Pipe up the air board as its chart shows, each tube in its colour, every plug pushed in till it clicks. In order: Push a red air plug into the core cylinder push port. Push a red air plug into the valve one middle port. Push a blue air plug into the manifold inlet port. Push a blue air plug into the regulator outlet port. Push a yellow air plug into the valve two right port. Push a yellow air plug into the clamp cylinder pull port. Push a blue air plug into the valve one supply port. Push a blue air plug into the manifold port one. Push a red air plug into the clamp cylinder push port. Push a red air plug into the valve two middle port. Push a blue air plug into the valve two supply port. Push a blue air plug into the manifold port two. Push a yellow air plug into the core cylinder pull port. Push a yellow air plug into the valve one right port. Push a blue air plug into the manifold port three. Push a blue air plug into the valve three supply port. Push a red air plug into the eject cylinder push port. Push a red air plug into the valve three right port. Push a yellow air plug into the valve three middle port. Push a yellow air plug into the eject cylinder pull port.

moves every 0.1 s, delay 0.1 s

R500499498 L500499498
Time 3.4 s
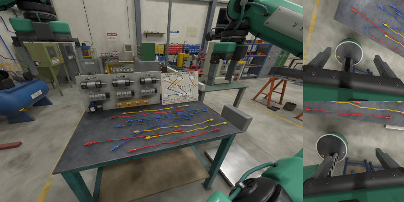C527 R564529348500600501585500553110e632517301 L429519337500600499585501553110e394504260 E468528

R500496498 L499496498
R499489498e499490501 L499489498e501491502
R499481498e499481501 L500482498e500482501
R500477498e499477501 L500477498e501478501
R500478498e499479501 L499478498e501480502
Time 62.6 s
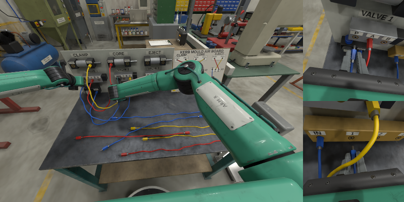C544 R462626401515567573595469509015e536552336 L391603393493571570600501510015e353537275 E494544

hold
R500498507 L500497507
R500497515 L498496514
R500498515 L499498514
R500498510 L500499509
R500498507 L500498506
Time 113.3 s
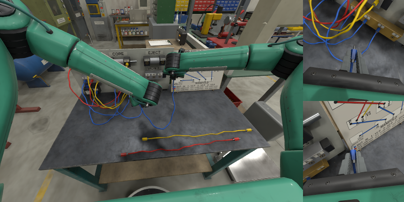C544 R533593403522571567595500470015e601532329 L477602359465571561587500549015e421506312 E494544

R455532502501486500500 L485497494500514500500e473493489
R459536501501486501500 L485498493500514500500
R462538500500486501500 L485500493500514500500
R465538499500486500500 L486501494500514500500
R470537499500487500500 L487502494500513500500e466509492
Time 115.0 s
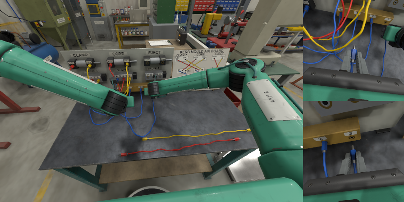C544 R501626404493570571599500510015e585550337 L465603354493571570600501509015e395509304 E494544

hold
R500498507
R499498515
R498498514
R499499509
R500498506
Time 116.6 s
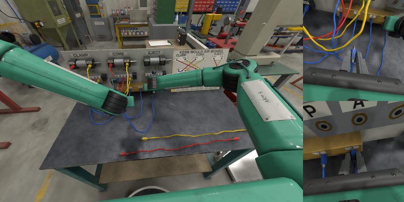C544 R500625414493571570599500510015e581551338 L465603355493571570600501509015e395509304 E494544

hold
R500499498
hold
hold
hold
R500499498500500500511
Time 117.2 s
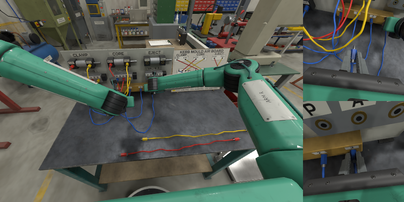C544 R500625414493570571599500510015e582551338 L465603354493571570600501509015e395508303 E494544

hold
hold
hold
R501495492e499494500
R502489480e506489498
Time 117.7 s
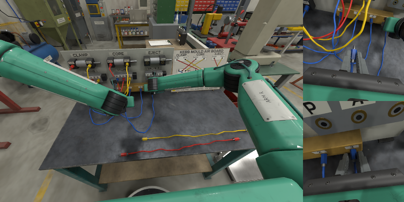C544 R500625412493571571599500510026e582550338 L465603354493571570600501509015e395508303 E494544

R506484471 L507498505
R510483467 L519497518
R516483471 L526498531
R525486478 L527498538
R530488483 L526498541
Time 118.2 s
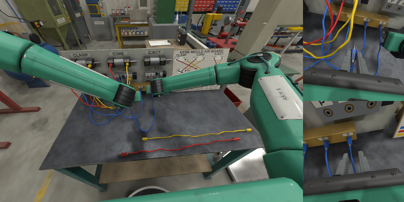C544 R507617398493570571599500510026e594543334 L474603367493571570600501509015e404510309 E494544

R532489485 L525498541e526508514
R533489487 L524499541e528510514
R534491488499500499500 L524499541
R534492491 L523500540
R533495494 L522500538
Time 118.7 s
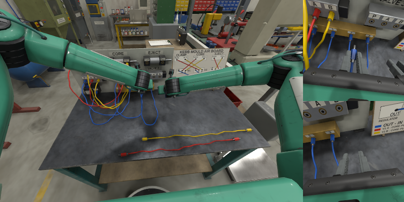C544 R526612391493571570599499510026e612539325 L488603390493571570600501509015e419516317 E494544

R529497496 L520500533
R522498497 L516500526
R514498498 L509500516
L502498506
L499498500
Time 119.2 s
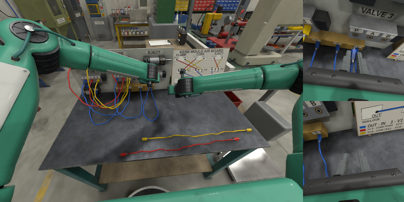C544 R536611390493571570599499510026e621540319 L495603402493571570600501509015e427522320 E494544

hold
hold
hold
hold
hold
hold
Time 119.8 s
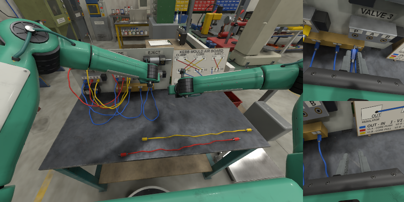C544 R536611390493571570599499510026e621540319 L495603402493571570600501509015e427522320 E494544

hold
L497497506
L495495513
L496496512
L498497508
L498498506
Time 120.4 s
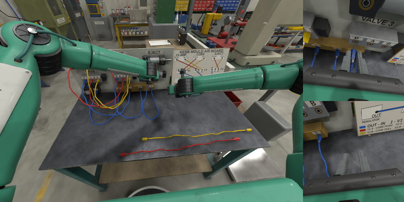C544 R536611390493571570599499510026e621540319 L494602408493571570600501509015e428523321 E494544

L498498505
L498499505
L499499506
L498499508
L497499510
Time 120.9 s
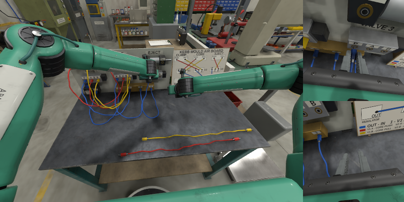C544 R536611390493571570599499510026e621540320 L493602411493571570600501509015e428525322 E494544

L497499511
L497499512
hold
hold
L498499502
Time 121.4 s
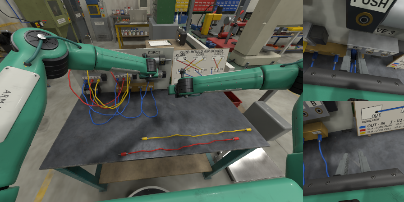C544 R536611391493571570599499510026e621540320 L493602414493572569600501509015e429526323 E494544

L498499498
L498499497
hold
hold
L499498498500500500511
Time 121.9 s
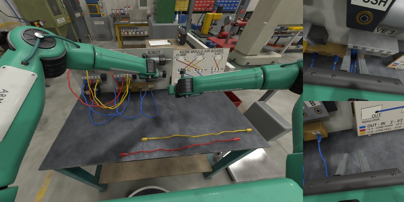C544 R536611390493571570599499510026e621540319 L493602413493571570600501509015e428525322 E494544

hold
hold
L499499498
R506500496500503500500e501498499 L500496491500499500500
R516502489500507500500 L501490479e499486495
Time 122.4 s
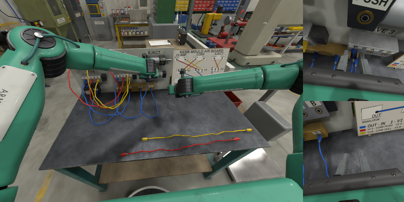C544 R537611389495571570600499509026e621539319 L493602411493571570600501509026e428524321 E494544

R524504482500511500500 L501485468500495500500
R529505478500515500500 L499483461500487500500
R531506478500516500500 L497486458500482500500
R531506478500516499500 L494492456500481500500
R531506477500517499500 L492497455500481500500
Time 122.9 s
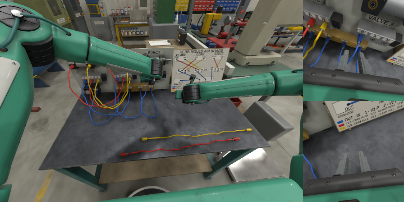C544 R553615379513571569598499482026e628542314 L493595391477571567595500532026e430513317 E494544

R531505477501517500500 L490500455499481500500
R531505477500517500500 L489503455499481500500
R531505476500517499500e509503492 L489505455500481500500
R530505476500516499500e509503492 L488508455500481500500e512497499
R530505475500516500500e510505490 L487511455499481500500e511499500
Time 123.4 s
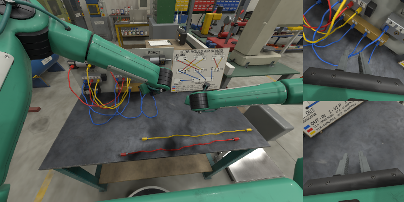C544 R571618366534571562588500452026e635545308 L487597367456571555578500563026e435509315 E494544

R530505475500517500500 L486512456499481501500
R530504474500517499500 L486514456499481501500
R530504474500517499500 L486515456500481500500
R529504474500516500500 L485516457500481500500
R528504473500516500500 L485517458499481500500
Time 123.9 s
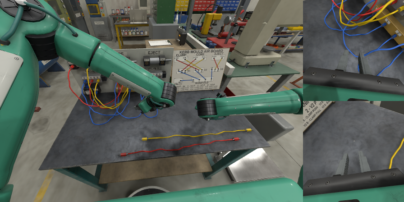C544 R588621353551571549569500427026e642549300 L480605344439570537552500585026e438511317 E494544

R528503472500517499500 L485518458499481500500
R527502472500517499500 L485518458500481500500
R526501471500516500500 L485518458500481500500e501512505
R526500470500516500500 L486518458499481500500e500512505
R525500469500517500500 L486518458499481500500
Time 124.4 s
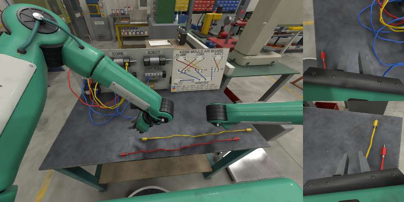C544 R603623337564571530543500410026e649552289 L472614321430570513519500598026e438517319 E494544

R523500470500517499500 L486518460500481500500
R522500470499516499500 L486518463500482500500
R519499474499513500500e508502480 L488515467500485500500
R515499479500510500500e507500483 L492512473500488499500
R509498486501507499500 L494507482500492499500
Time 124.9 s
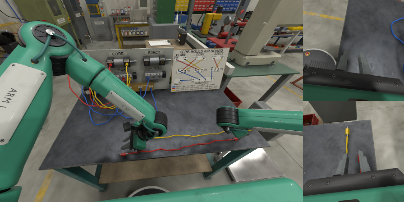C544 R615623323569571512518500402026e655554277 L466623303430570492489500599026e435524322 E494544

R503499493 L497503493
hold
hold
hold
hold
hold
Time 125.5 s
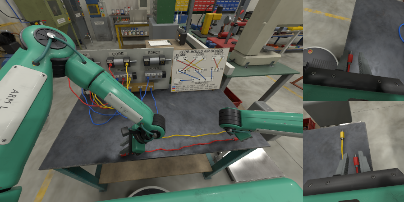C544 R616623322570570511515500401026e655554276 L466624301430571490486500599026e435525323 E494544

R498498499
hold
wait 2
R498513498500501501500 L499513497
R496526497500502501500 L499526496500501500500
R497527498 L500527498
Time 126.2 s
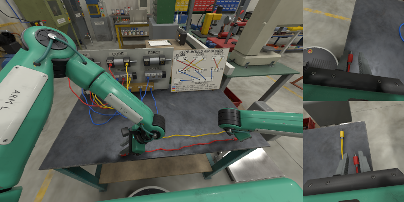C544 R615628321570571510514500401026e654556280 L465628300430571490486500599026e437529324 E494544

R498520499500500500500 L500521499
R499513498 L499514498
R499508498 L499508498
L499504499
hold
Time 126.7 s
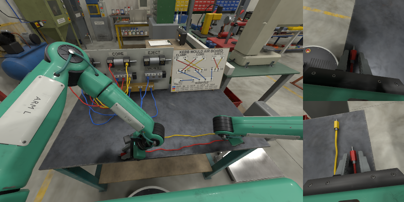C544 R614637321570571509513500401026e653557283 L465637300430571490487500599026e439535325 E494544

hold
R499499500500500500474 L500499500500500500474
hold
hold
hold
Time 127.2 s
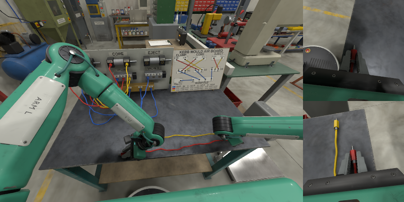C544 R614637321570571509513500401015e653557283 L466637300430570490487500599015e439535325 E494544

R500497498 L499498499
R499486499 L499489499500501500500
R497472502500499500500 L499478500500504500500e497481496
R491463512500493500500 L498468502500510500500e500472492
R485461524500488500500 L497462506500515500500
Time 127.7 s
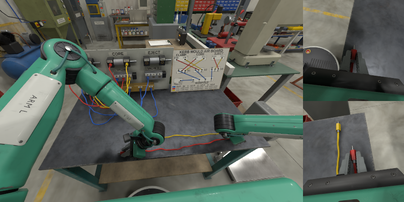C544 R613629322569571511515500401015e654555280 L465631301430571494491500600015e438527323 E494544

R479464533500484499500e493484516 L497460511500517500500
R475469538500483499500 L497462516500518501500
R472473540501482499500 L498464521500518501500
R469476539501482500500 L499465524500518500500
R467479538501482500500 L500467526500518500500
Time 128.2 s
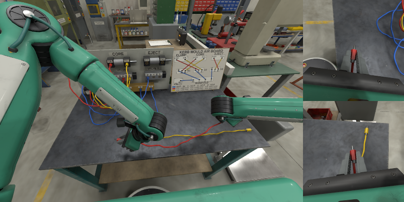C544 R601612342563571531545499411015e647547291 L465610310431571517525501597015e432510316 E494544

R464481538500482500500e481484526 L500469529501518500500
R462484537500482500500 L501471532501518500500
R459487536501482500500 L502473533500518500500
R457490534501482501500 L503475534500518500500e483486487
R456493533500482501500 L504477535501519500500
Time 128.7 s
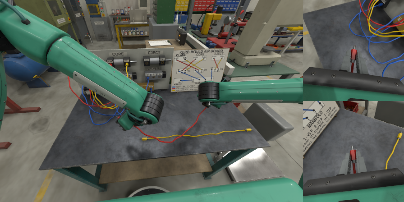C544 R580603363549570551572499431015e636540306 L466595327441571539556501583015e422500309 E494544

R455495531500482500500 L505479536501519500500
R454498530501482500500e475495523 L506481537500518500500
R453499531501482501500e473495522 L506484539500518500500
R453499530500482501500 L507485539501518500500
R453498529500482500500 L508486538501518500500
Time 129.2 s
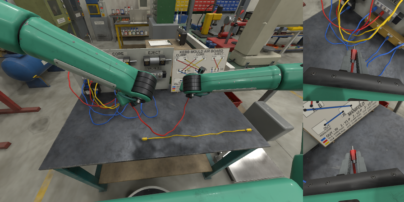C544 R555601381530570565591500459015e622537318 L469584349458571556581501559015e412498305 E494544

R453498529500482500500 L509488538501519500500
R453499529500482501500 L509489539500519499500e486506499
R454499529501482501500 L509490539500518499500
R455499527501483500500 L510490537501517499500
R458499525500484500500 L509491534500516500500
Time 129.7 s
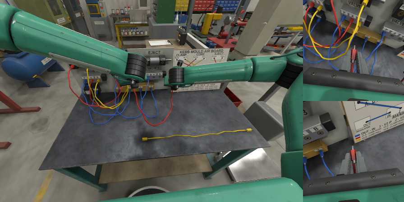C544 R530601397507570571600499492015e608537327 L475578371480571567596501528015e405501304 E494544

R466500520500487501500 L507493527500514500500
R475499515500490501500e485500507 L506494519500510499500
R487499507 L504497509500505499500
R497498501500498500500 L501499502
L500499499501501500500
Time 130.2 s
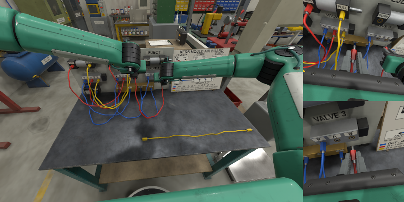C544 R516601406494571571600499510015e601537330 L478576382493571570600501509015e403504305 E494544

hold
R500500499
hold
hold
hold
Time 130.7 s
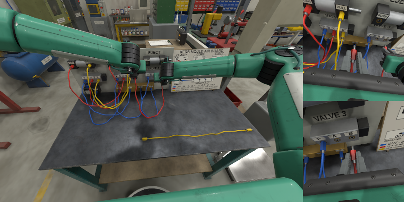C544 R516601406493571570599499510015e602537330 L478576382493571570600501509015e403504305 E494544

R501500498
hold
R500499499
hold
hold
R500497507
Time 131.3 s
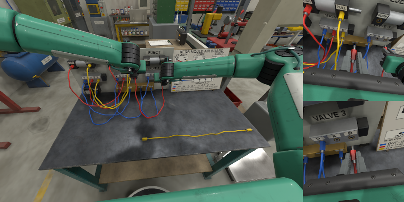C544 R516601406493571570599499510015e602537330 L478576382493571570600501509015e403504305 E494544

R499496515
R499497514
R499499508
R499499506
R499498507
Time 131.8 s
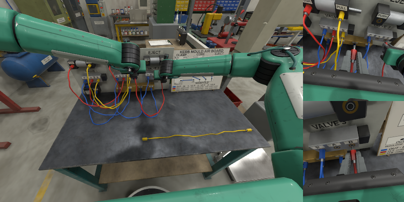C544 R516600412493571570599499510015e599538331 L478576382493571570600501509015e403504305 E494544

R499499508
R499499510
R499499511
R499499512
R499499510
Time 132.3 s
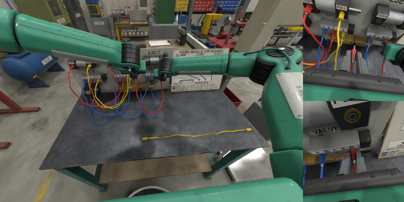C544 R515600416493572569599499510015e597539333 L478576383493571570600501509015e402505306 E494544

R500499507
R500499502
R501499498
R500499497
R500499497
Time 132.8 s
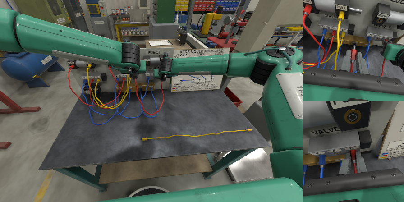C544 R516600415493571570599499510015e598538332 L478576382493571570600501509015e403504305 E494544

hold
hold
R500499498500500500511
hold
hold
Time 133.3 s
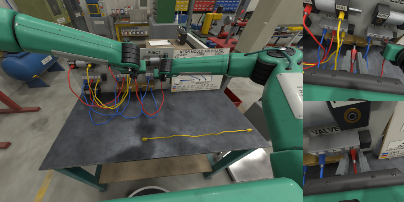C544 R516600415493571571599499510026e598539332 L478576382493571570600501509015e403504305 E494544

hold
R500497496 L501499501
R501491484 L506500509
R504485471 L513500517
R511482461 L519499524
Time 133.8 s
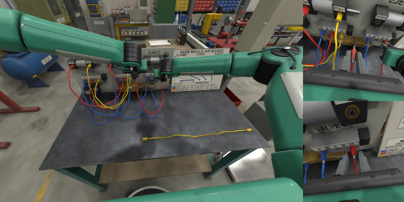C544 R517597409493570571599499510026e602536330 L481576386493571570600501509015e406506307 E494544

R518482457 L522499528500500500500
R528488462 L523499528
R536495471499500500500e534496478 L523499525
R535499481 L519499520
R527501488 L513499514
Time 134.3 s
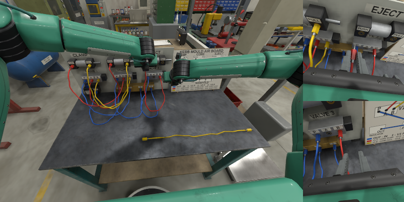C544 R531592391493571571599500511026e619533319 L492576401493571570600501509015e420511315 E494544

R514501494 L506498507
hold
hold
L498499499
hold
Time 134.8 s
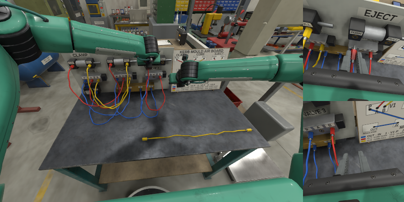C544 R535593390493571570599499510026e623534316 L494576403493571570600501509015e422512315 E494544

hold
L497499507
L495498515
R499499499 L496499514
L498499509e506503503
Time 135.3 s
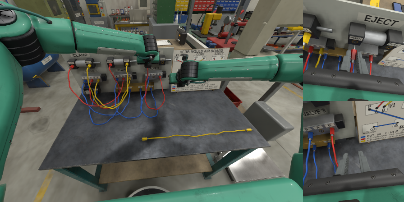C544 R535593390493571570599499510026e623534316 L493576408493571570600501509015e423514317 E494544

L499498506
L499497506
L498499508
L498499510
L498499511
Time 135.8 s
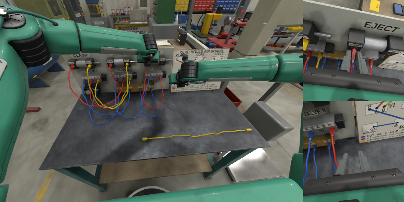C544 R535593390493571570599499510026e623534317 L493576412493572569600501509015e425515318 E494544

L498499512
L498499510
L498499507
L498499503
L499499498
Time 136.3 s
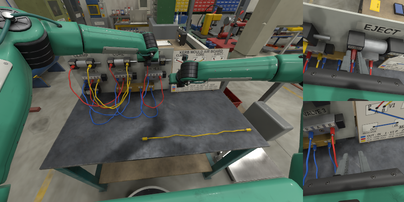C544 R535593391493571570599499510026e623534317 L493576414493572569600501509015e426516319 E494544

L499499497
hold
hold
hold
hold
L499499498500500500511
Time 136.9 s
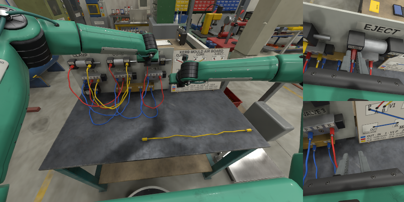C544 R535593390493571570599500510026e623534316 L493576413493571570600501509015e425515317 E494544

hold
L499498498
hold
R501499498500501500500 L499498497
R512503493500505500500 L500493487
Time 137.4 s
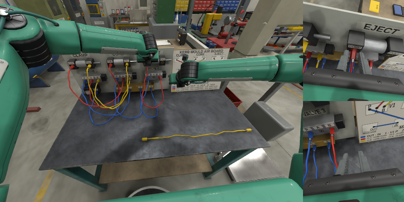C544 R535593390493571570599500510026e623534316 L493576413493571570600501509026e425515317 E494544

R525506488500509499500 L501488475500498500500
R534508483500513499500 L501485466500492500500
R539509481500516500500 L500486461500485500500
R540511481500517500500 L499491459500482500500
R540511481500517500500 L498498458500482500500
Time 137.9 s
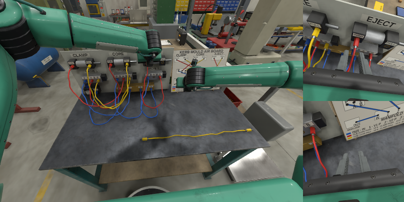C544 R552597383509571570599499488026e632538309 L493570397482571569597501524026e426505313 E494544

R539511481500517499500e514506487 L497504458500482500500e516488494
R539511480500517499500e513505487 L497508458499482500500e518491495
R539510480500517500500e514506485 L497512458499482500500
R539510479500517500500 L497516459500481500500
R539510479500517499500 L498519461500481500500
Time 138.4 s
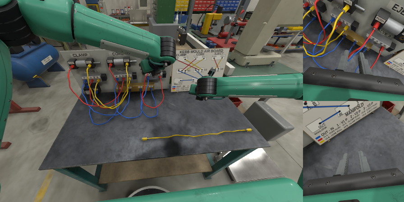C544 R574604373530571564590500457026e641541300 L492574375461571559584500555026e434500310 E494544

R538510479500517499500 L498522462499482500500
R538510479500517500500 L497524464499482500500
R538511479500517500500 L496526465500482500500
R538511478500517499500 L497527465500482500500
R538510477500517499500 L498527466500482500500
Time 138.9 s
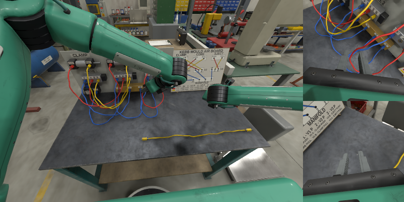C544 R596610361549571551572500431026e648547290 L491587355443570543560500580026e443505313 E494544

R538509477500517500500 L498528467499482500500
R538510478500517500500 L497529468499482500500
R537510477500517499500e509505480 L497531470500482500500e515519508
R537510477500517499500 L498532471500482500500
R537510477500517500500 L499532471500482500500
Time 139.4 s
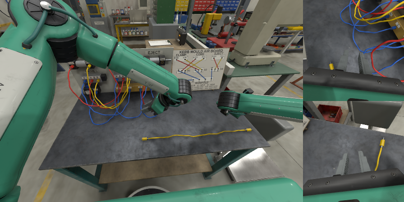C544 R617617349563571532546499411026e655552277 L490603338432570521530500595026e451515317 E494544

R537510477500517500500 L499532472500482499500
R535509478500516500500 L499530473500483499500
R532508479500515499500 L498528475500485500500
R526506483500512499500 L499524480500487500500
R519505488500509500500 L500518485500490499500
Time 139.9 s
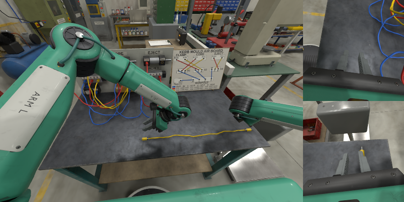C544 R637622338570571512518500402026e659556265 L490620324429570499499500600026e454527322 E494544

R510502493500505500500 L499509491500495499500
hold
hold
hold
R499499499
